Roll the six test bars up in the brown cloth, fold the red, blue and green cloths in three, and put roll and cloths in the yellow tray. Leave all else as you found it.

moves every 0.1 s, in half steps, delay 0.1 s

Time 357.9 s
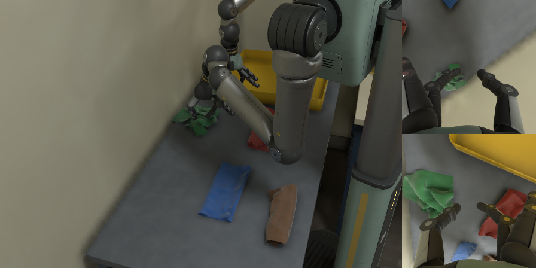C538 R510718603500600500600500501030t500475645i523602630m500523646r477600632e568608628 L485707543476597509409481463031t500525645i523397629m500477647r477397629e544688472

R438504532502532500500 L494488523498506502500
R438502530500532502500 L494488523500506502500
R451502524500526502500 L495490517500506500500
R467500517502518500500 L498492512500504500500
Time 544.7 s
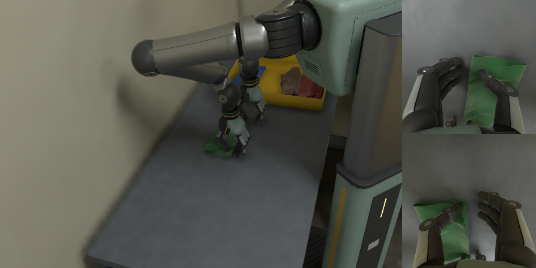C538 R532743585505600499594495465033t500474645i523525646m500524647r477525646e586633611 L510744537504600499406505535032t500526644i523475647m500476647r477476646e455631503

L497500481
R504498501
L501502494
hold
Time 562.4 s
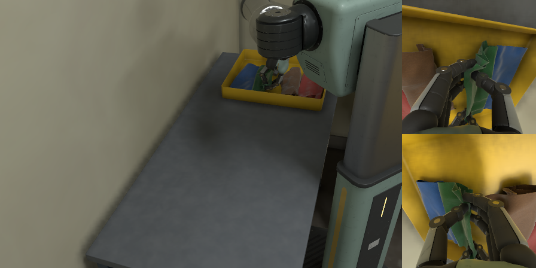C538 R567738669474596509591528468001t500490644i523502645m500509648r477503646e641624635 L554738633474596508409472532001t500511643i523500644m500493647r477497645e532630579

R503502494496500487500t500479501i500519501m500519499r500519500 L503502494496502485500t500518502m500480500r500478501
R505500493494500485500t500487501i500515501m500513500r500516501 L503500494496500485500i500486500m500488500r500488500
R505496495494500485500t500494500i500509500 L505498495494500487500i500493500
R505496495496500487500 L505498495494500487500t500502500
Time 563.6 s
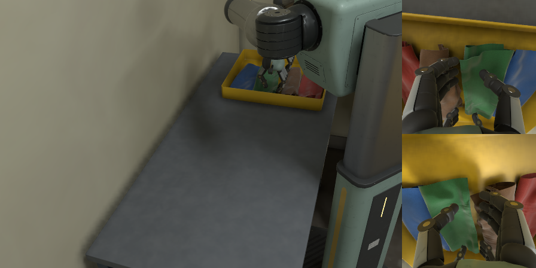C538 R571737667504600498594496466040t500470645i523528647m500528646r477528647e620623632 L558738631503600498406504534040t500529645i523472647m500472647r477472647e520631577

R503498496500500498500
hold
hold
hold
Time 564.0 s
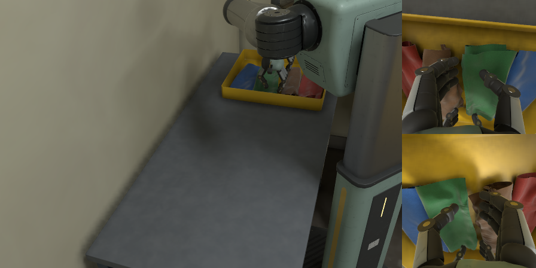C538 R572737667505600498594495466040t500470645i523528647m500528646r477528647e620623632 L558738631505600498406505534040t500529645i523472647m500472647r477472647e520631577

hold
R497496495 L497498495
L497498493
hold
R499498496
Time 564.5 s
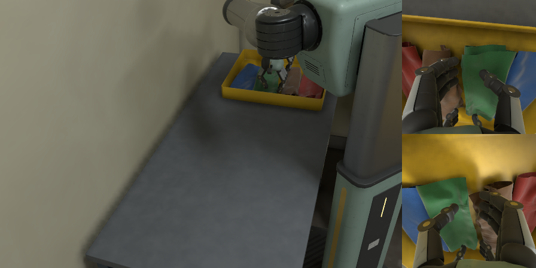C538 R571737667505600498594495466040t500470645i523528647m500528646r477528647e620623632 L558738631505600498406505534040t500529645i523472647m500472647r477472647e519631577

hold
hold
R505482495 L503482494
R509464493500502500500 L507464493
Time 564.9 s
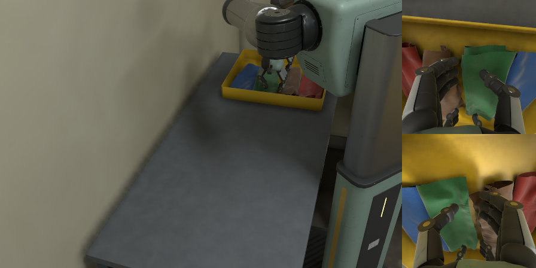C538 R571736667505600498594495466040t500470645i523528647m500528646r477528647e620622632 L558737630505600498406505534040t500529645i523472647m500472647r477472647e519631577

R520446489 L516448489500502500500
R535440484 L531442483
R550448478 L550448478
R564464472 L563462474
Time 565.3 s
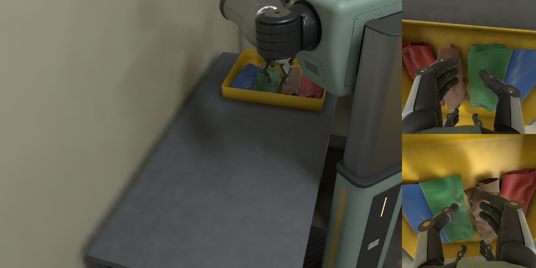C538 R577726665505600499594495465040t500470645i523528647m500528646r477528647e632613635 L563727628505600498406505535040t500529645i523472647m500472647r477472647e518625577

R572476472 L570476471
R574484472 L572484472
R572494470 L572494472
R570502469 L570502471
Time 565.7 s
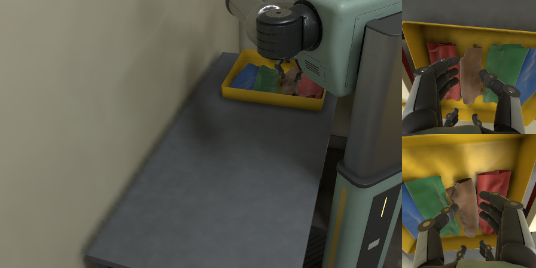C538 R594722658505600499594495465040t500470645i523528647m500528646r477528647e649609635 L581723622505600498406505535040t500529645i523472647m500472647r477472647e525624579

R557502475 L557504475
R540500482 L540502480
R520500489 L520500489
hold
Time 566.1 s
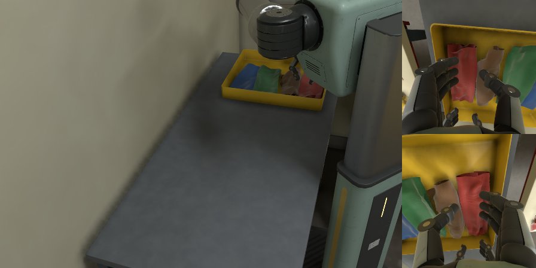C538 R603722655505600499594495465040t500470645i523528647m500528646r477528647e658609634 L590724619505600497406505535040t500529645i523472647m500472647r477472647e531626580

hold
hold
R501504492t500502500i500498500m500499500r500498500 L502504498t500498500i500502500m500502500r500502500
R504512489t500505500i500495500m500495500r500495500 L508512501t500495500i500505500m500506500r500505500
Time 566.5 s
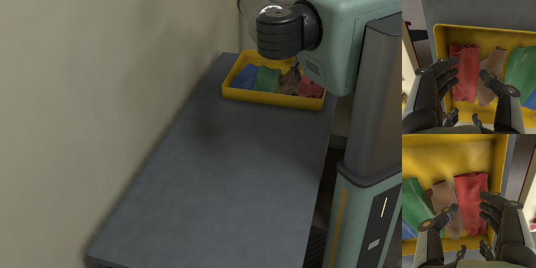C538 R603723655505600499594495465040t500470645i523528647m500528646r477528647e658609634 L590724619505600497406505535040t500529645i523472647m500472647r477472647e532626580

R504522487498502498500r500495500 L511522506500500498500r500505500
R505528485t500505500i500495500m500495500r500495500 L512528510t500495500i500505500m500506500r500505500
R503532484500500498500t500501500i500499500m500500501r500499500 L512530510t500499500i500501500m500501500r500501500
R503532484t500505499i500498500m500498500r500497500 L511530508500500498500t500494498i500503499m500503499r500503499
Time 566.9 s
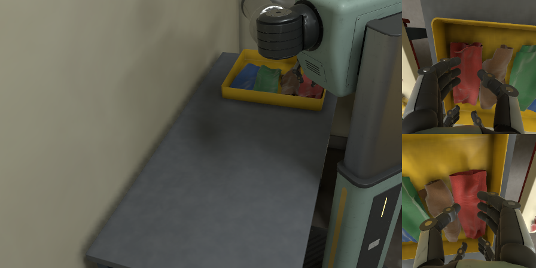C538 R605728652506600498593494465030t500475645i523523646m500523646r477522647e657613635 L593729621506600497406506535029t500524645i523477647m500478647r477477647e537630579

R502532490t500502500r500498500e496532501 L508532499t500498500i500502500m500502500r500502500
R501534492t500503499e496536501 L503534494t500495499i500503499m500503499r500503499
R498530488t500508498i500496499m500495499r500496499 L498532488t500501501i500500501m500501500r500500501e507514497
R495526481500500500500t500501500i500499500m500499500r500499500 L493528481t500498500i500501500m500502500r500501500
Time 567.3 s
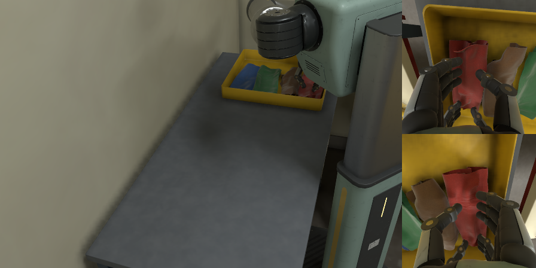C538 R605736650506600498593493465025t500479644i523521646m500521646r477520647e656619635 L594737621506600497406507535023t500521644i523480646m500480646r477480646e539634579

R492524474t500499501m500499500r500501500 L490524474t500501501i500500501m500499501r500500501
R493522472 L491522470m500499500
R493520479r500501500 L492518476m500499500
R496516489 L496514485
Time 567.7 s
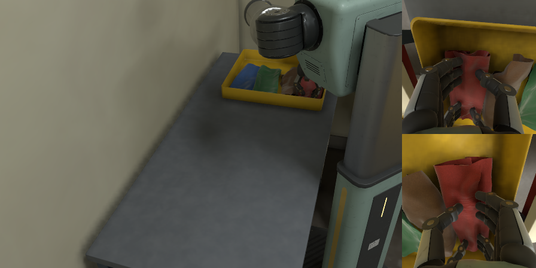C538 R603742645507600498593493465024t500479645i523520646m500520646r477521647e655622635 L592743616506600497406507535024t500522645i523480647m500480647r477479647e535637578

R499508496 L497508493
hold
Rt500499500 Li500500499
Lt500501500
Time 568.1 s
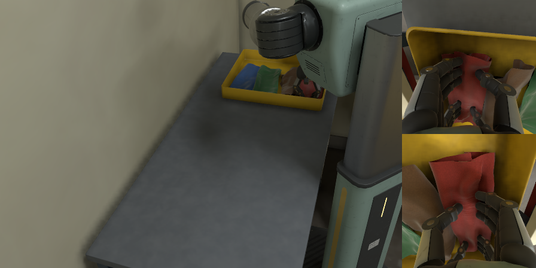C538 R603743645506600498593493465024t500478645i523520646m500520646r477520647e654623635 L592743616506600498406506535024t500521644i523480646m500480647r477479647e535637578

Rt500497500i500502500m500502500r500502500 L499504496t500503500i500498499m500499500r500499499
Rt500493500i500505500m500505500r500505500 Lt500508501i500494500m500495500r500495500
Rt500488500i500508500m500509500r500508500 L497504495t500513501i500490500m500492500r500492500
Rt500488500m500507500r500507500 Lt500518501i500489500m500489500r500489500
Rt500489500 L494504499500500502500t500521500i500489500m500489500r500490500
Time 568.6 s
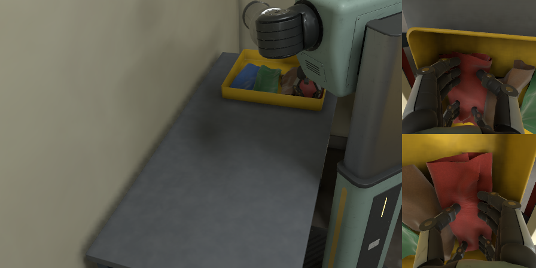C538 R603743645506600498593493465040t500470645i523527646m500528646r477528647e654623635 L592743615506600498406506535040t500529644i523470646m500471647r477471647e535637578

Rt500492500 L492504499t500520500r500493500
R498500498500500502500 Lt500516500i500497500m500496500
Rt500497500r500499500 L492504499t500512501
R500500498502500500500t500505500i500498500m500498500r500497500 Lt500506501m500501500r500501500
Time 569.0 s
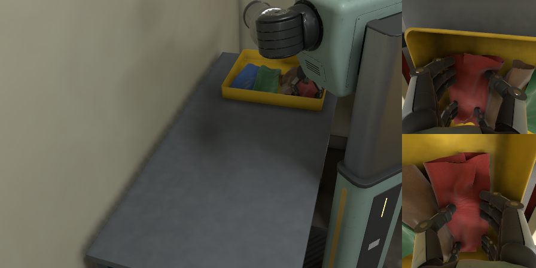C538 R603743645505600498593494465045t500465644i523528646m500528646r477528647e655623635 L592743616505600498406505535058t500542644i523465646m500466647r477466647e536637578

Rt500511498i500495499m500495499r500495499 L492504499500500500500t500494500i500503500m500503499r500504499
Rt500517497i500492499m500493499r500493499 Lt500486499i500505500m500506499r500507499
R498498498500500500500t500513498 Lt500482498i500508499m500508499r500508498
R498498498t500506500m500496500 Lr500506499
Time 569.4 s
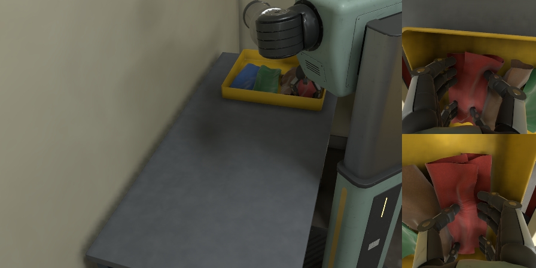C538 R603743645505600498593495465025t500479642i523522646m500522645r477522646e655623635 L591743616504600498406504535041t500531643i523471646m500472646r477473645e535637578

Rt500494502i500505501m500505501r500504501 Lt500492500m500505500r500504500
Rt500490502i500508501m500508501r500508501 Li500503500r500503500
Rt500491502r500507501 Lt500500502i500502501r500502501
Rt500493501 Lt500501502m500502501r500502501
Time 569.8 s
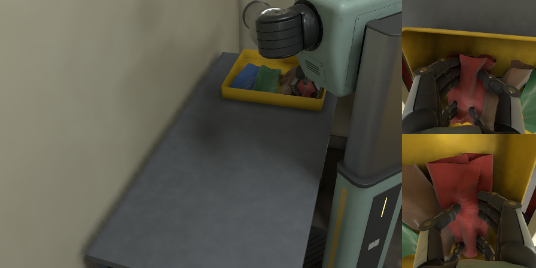C538 R603743645505600498593495465037t500473644i523527646m500527646r477527647e655623635 L591743616504600498406505535033t500526643i523474646m500475646r477476646e535637578

Rt500495501 Lt500502502
Lt500502501
R498490500500500498500t500496501 L498496498498500498500i500501500r500501500
R496480501499500496500 L498486500499500496500
R494466509499500496500 L495474503499500494500
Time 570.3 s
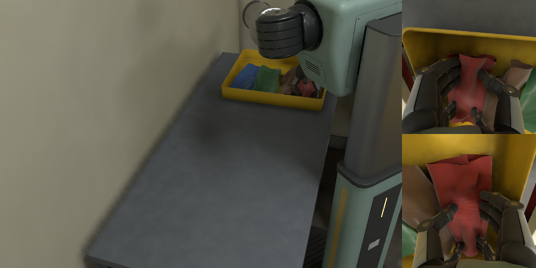C538 R603740645507600498593493465043t500468645i523529646m500529646r477528647e654622635 L591742616506600497406506535033t500527644i523475646m500477647r477478646e534637578

R497458516499500496500t500501500 L493460503499500496500
R498452524 L491454503498500498500t500502501i500497500m500496500r500495500
R499452528 L493452503t500505500i500494500m500492500r500491500
R500460526 L493460505t500509500i500490500m500489500r500488500
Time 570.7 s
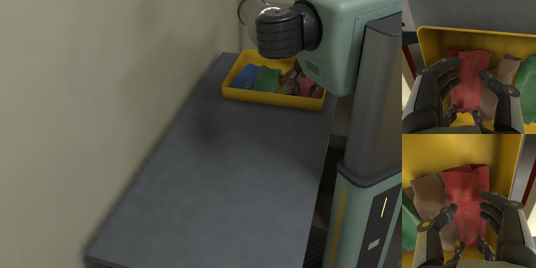C538 R603732650508600497593491465043t500469645i523529646m500529646r477528647e654617635 L589733617508600497407508535037t500529645i523473646m500474647r477474646e530632579

R501472518 L495470503
R500482510 L498482500t500505500i500495500r500495500
L498492498
hold
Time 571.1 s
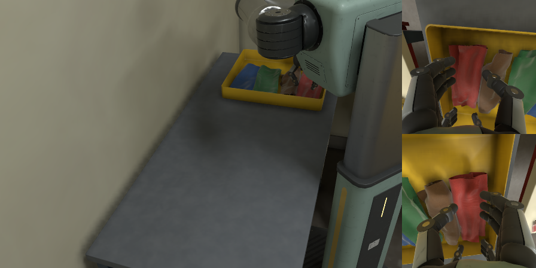C538 R603728654508600497593491465042t500469645i523529646m500529646r477528647e655614635 L589729618508600497407508535052t500536645i523466646m500466647r477466646e530629579

hold
L495502495501500504500t500500501m500501500r500501500
L489504492504500511500t500496500i500504500m500504500r500504500
L483508491509500520500t500495500i500505500m500505500r500505500
L480510488510500524500t500495500m500505500r500505500
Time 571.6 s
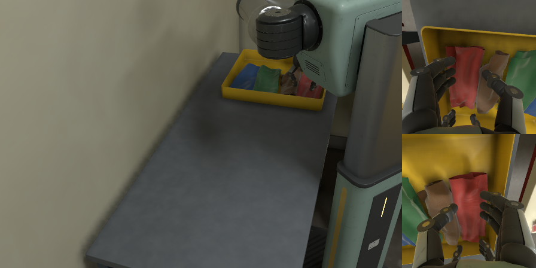C538 R603728654508600497593491465042t500469645i523529646m500529646r477528647e655614635 L586731617497600501406497535046t500533645i523469646m500469647r477469647e532629579

L480514488508500524500t500499500i500500501m500501500r500501500
L485518491507500519500t500495499i500502500m500502500r500502500
L493524493506500515500t500499500i500501500
L503526492505500509500t500498500
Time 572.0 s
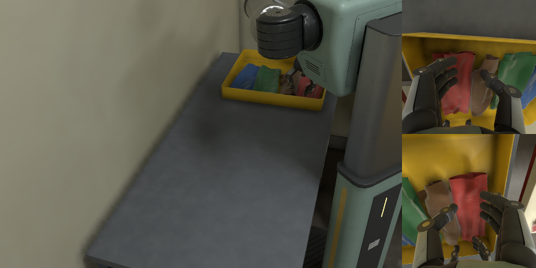C538 R603728654508600497593491465042t500469645i523529646m500529646r477528647e655615635 L584736616484599505408483534041t500530645i523470647m500471647r477471647e538630579

L510526491t500493498i500504499m500504499r500504499e521528495
L514522490t500499500i500501500m500501500r500501500e514540492
L512518492i500501500e512540492
L507512495500500500500t500503501e509530493
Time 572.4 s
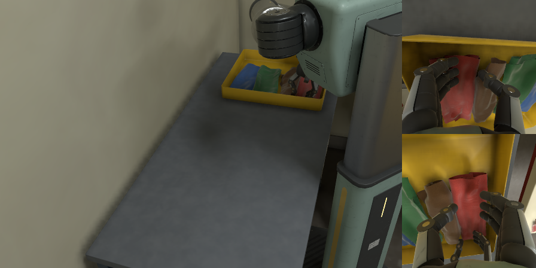C538 R603728654508600497593491465042t500469645i523529646m500529646r477528647e655614635 L586741615483598506408483534038t500528644i523472646m500472647r477473646e541637578

L503506496
hold
hold
hold
L498488498500500498500
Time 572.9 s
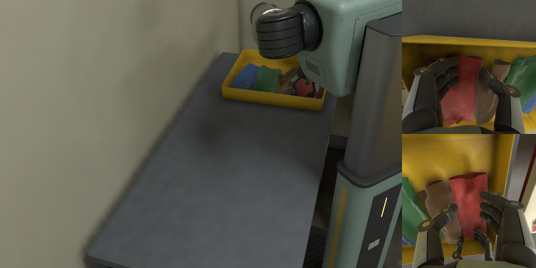C538 R603728654508600497593491465042t500469645i523529646m500529646r477528647e655615635 L586741615483598505408483534040t500529645i523472646m500472647r477472646e542639578

L498478498499500496500
L496464497497500493500
L495456495498500489500e466470506
L495452493494500485500e460458507
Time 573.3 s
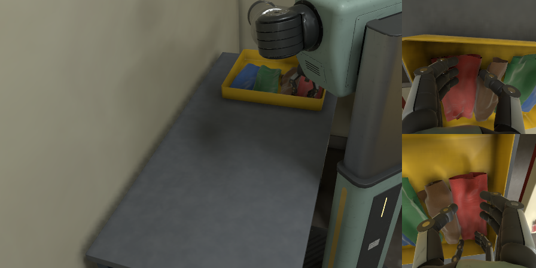C538 R603728654508600497593491465042t500469645i523529646m500529646r477528647e655615635 L586736615487599504407486535040t500529645i523472646m500472647r477472646e536635578

L493456493493500483500e457458505
L493462493494500485500e459466501
L495472493496500489500e472478499
R500498498 Le492490501
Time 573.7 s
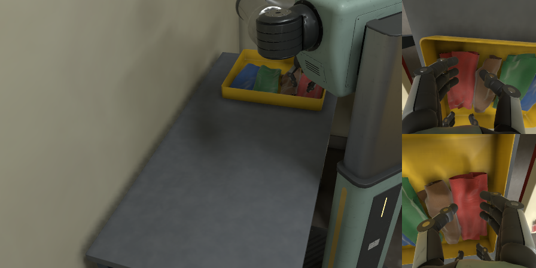C538 R603728654508600497593491465042t500469645i523529646m500529646r477528647e655615635 L585727614498600501406498535040t500529645i523472646m500472647r477472646e528627579

L501494496
L500498498
L498498498
R498496498t500499500i500502500m500502500r500502500 Lt500502500i500498500m500498500r500498500
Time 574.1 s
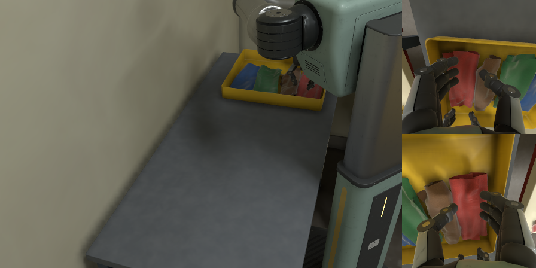C538 R603728654508600497593491465042t500469645i523529646m500529646r477528647e655615635 L585726614499600499406500535040t500529645i523472646m500472647r477472646e527627579

R496490497t500495500i500505500m500505500r500506500 L497490495t500506500i500495500m500494500r500494500
R496480499t500492500i500509500m500508500r500509500 L493482493500500498500t500509500i500491500m500491500r500491500
R498470500500500502500t500489500i500511500m500511500r500511500 L491470490t500511500i500489500m500489500r500489500
R496464499501500504500t500488500i500512500m500512500r500512500 L488464490t500512500i500488500m500488500r500488500e484466499
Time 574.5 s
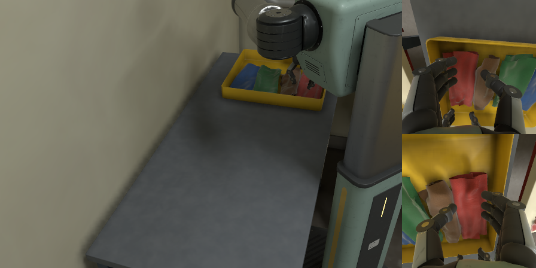C538 R602725654508600497593492465055t500463645i523536647m500536646r477536647e656613635 L584723613500600500406500535054t500536645i523464646m500465647r477465647e525625579

R496460499t500487500i500512500m500512500r500512500 L486462487498500498500t500513500i500488500m500488500r500488500e484456501
R496460501t500487500i500512500m500512500r500512500 L488462488t500513500i500488500m500488500r500488500e486450500
R496460501500500502500t500487500i500512500m500512500r500512500 L488460488498500498500t500513500i500488500m500488500r500488500e486450498
R496460501502500502500t500487500i500512500m500512500r500512500 L486460487t500513500i500488500m500488500r500488500e480460497
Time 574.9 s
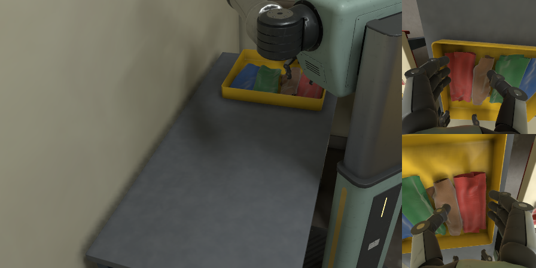C538 R602717655506600498593494465084t500449646i523550647m500550647r477550647e658609634 L582715611502600499406502535082t500550645i523450647m500450647r477451647e521614579

R496462499502500502500t500487500i500512500m500512500r500512500 L486462485t500513500i500488500m500488500r500488500e481470495
R494460501t500487500i500512500m500512500r500512500 L486462485500500498500t500513500i500488500m500488500r500488500e483466493
R496460499500500502500t500486499i500511500m500512500r500511500 L484464485t500514500i500489500m500488500r500488500e483456491
R494458501t500488499i500510500m500510500r500511499 L482464485t500511500i500490500m500489500r500489500
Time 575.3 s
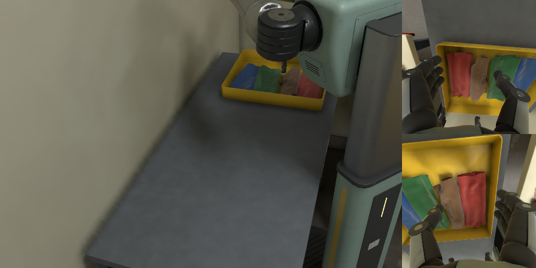C538 R601710655504600499594495465109t500436646i523563647m500563647r477563647e660605633 L579708609503600499406503535108t500563645i523437647m500437647r477438647e517606577

R492462501t500490500i500509500m500508500r500509500 L483466481498500500500t500509501i500490500m500491500r500491500
R490462500t500494500m500505500 L483466481i500494500r500494500
R490462500502500500500r500502500 L481466481t500504500e484468489
R490460500 L481466481t500502499e486452485
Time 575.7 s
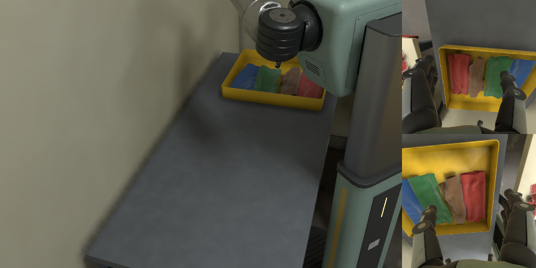C538 R599702656504600499594496465126t500425645i523574647m500574647r477574647e660601633 L575701606503600498406503535126t500574646i523426647m500426647r477426647e512600575

R492460501 L483466481e484460485
R492462501e488478498 L483466479e480472484
R490462500e485468495 L481466481
R488462500e481464495 L481466481
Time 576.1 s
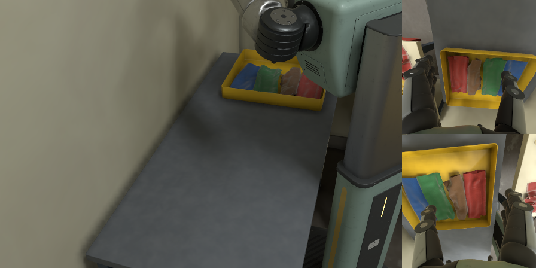C538 R598694657503600499594497465126t500424645i523574647m500574647r477574647e659595632 L572694602503600499406503535126t500575645i523426647m500426647r477426647e508592571

R488460500e483470495 L481466481
R490462500e487478496 L483468481
R494470501 L487474484
R496478499 L490480488
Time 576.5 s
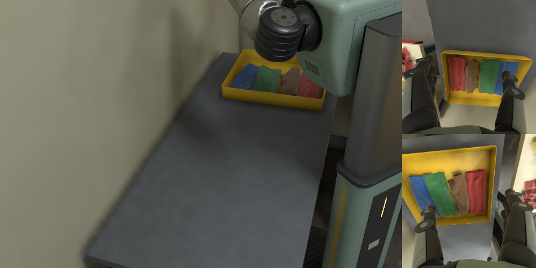C538 R595685658503600499594497465126t500424645i523574647m500574647r477574647e657590631 L568686598503600498406503535126t500575645i523426647m500426647r477426647e504588568

R496488497 L495490493
hold
R498498498
hold
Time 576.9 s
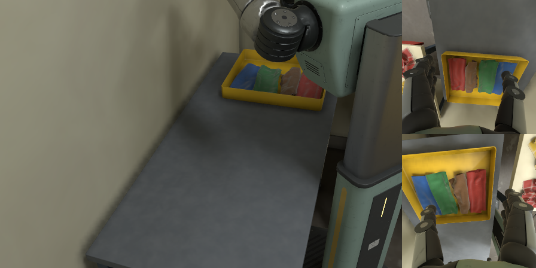C538 R595684658504600499594496465126t500424645i523574647m500574647r477574647e657589630 L567685598503600498406503535126t500575645i523426647m500426647r477426647e503587567

hold
hold
hold
hold
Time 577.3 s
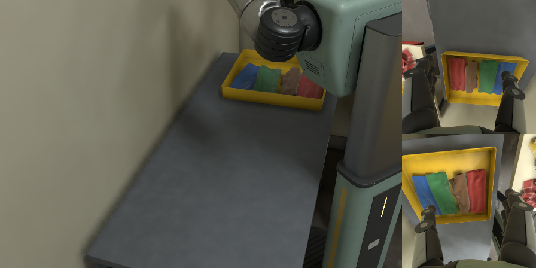C538 R595684658504600499594496465126t500424645i523574647m500574647r477574647e657589630 L567685598503600498406503535126t500575645i523426647m500426647r477426647e503587567

hold
hold
hold
hold
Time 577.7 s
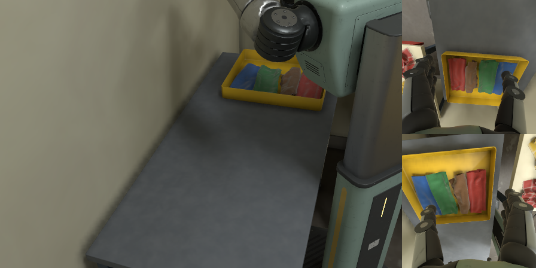C538 R595684658504600499594496465126t500424645i523574647m500574647r477574647e657589630 L567685598503600498406503535126t500575645i523426647m500426647r477426647e503587567

done
